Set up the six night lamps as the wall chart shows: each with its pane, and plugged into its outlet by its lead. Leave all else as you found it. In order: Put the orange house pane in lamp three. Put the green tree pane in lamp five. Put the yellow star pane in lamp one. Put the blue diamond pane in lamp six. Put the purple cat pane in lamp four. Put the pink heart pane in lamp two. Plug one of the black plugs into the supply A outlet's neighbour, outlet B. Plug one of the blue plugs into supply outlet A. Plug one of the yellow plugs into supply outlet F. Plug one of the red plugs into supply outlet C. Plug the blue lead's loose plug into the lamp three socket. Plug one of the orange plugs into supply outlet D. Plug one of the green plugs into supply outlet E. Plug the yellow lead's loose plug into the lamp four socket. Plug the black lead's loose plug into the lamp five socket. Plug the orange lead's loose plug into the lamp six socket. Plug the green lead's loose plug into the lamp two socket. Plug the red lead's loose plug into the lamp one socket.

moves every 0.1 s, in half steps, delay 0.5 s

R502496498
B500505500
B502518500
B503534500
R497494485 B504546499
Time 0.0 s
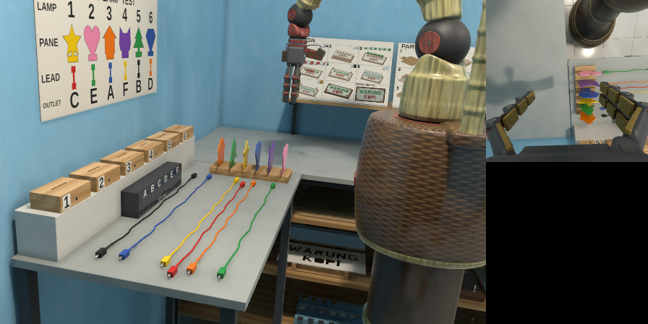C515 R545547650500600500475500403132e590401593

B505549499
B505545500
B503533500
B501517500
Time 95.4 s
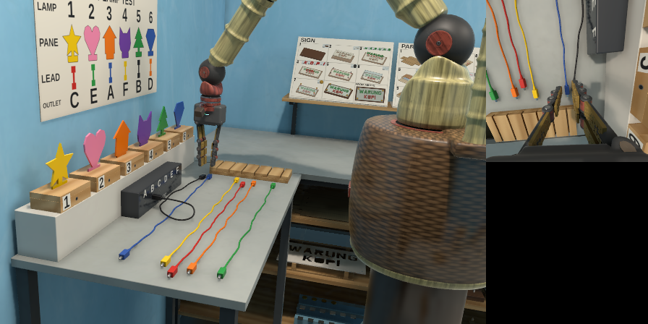C515 R477593611499600501404499530022e537445573

R501498496
hold
hold
hold
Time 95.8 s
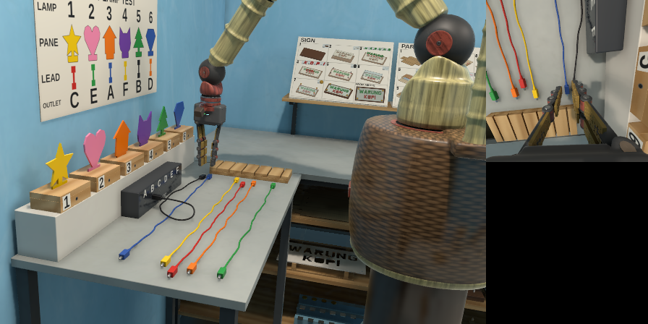C515 R477593611499600501405499530022e537445573

R499506475500496500500
R493516454498492500500
R492528445498490498500
R492532456500492500500
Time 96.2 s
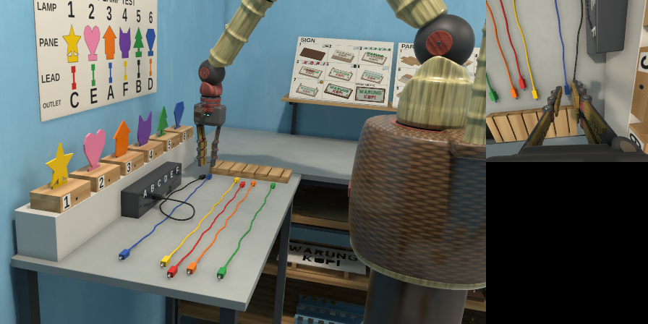C515 R476593611499600501405499530022e537445573

R498538477
R502536498
R508522520500500500500
R508504530
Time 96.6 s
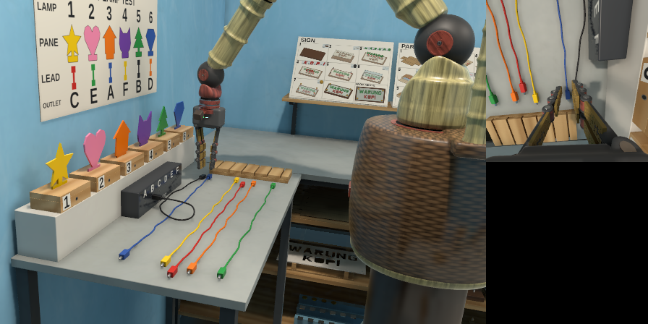C515 R476595606499600501404499527022e535446571

R509496535
R509496535
R509496535
R508494530
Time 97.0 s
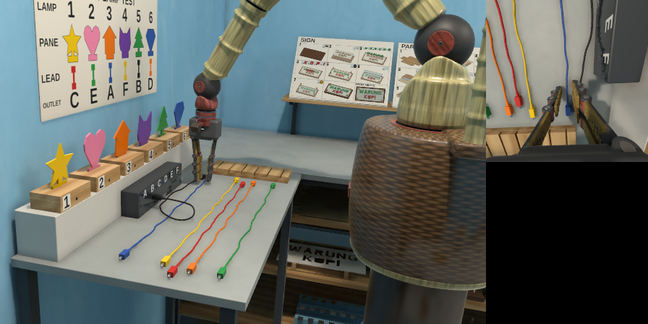C515 R475603601500600501403500524022e532451570

R507484516
R504474501
R501476494
R501488494
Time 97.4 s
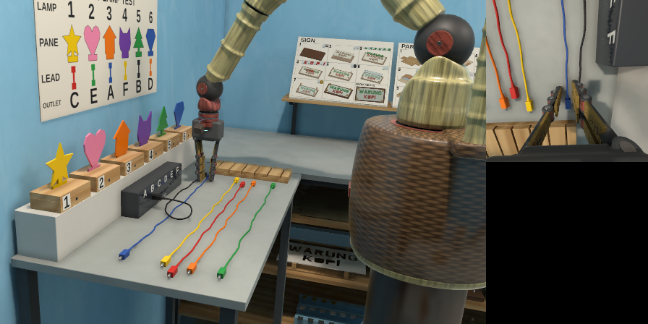C515 R476605608500600501403500524022e533453574

hold
hold
R502498500500492500500
R504498501500486500500
